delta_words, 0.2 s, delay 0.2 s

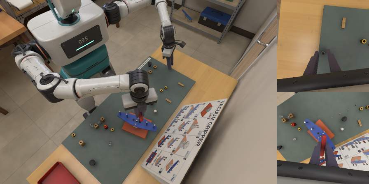R -4 670 286, 0 100 -1, 97 0 26, 15. L 204 813 695, 19 98 -8, -39 0 -92, 30. Base. Camera 863, -1 86 52, 100 2 0

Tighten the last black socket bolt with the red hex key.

R down 4 cw 23 close 15 L right 0 B500500500
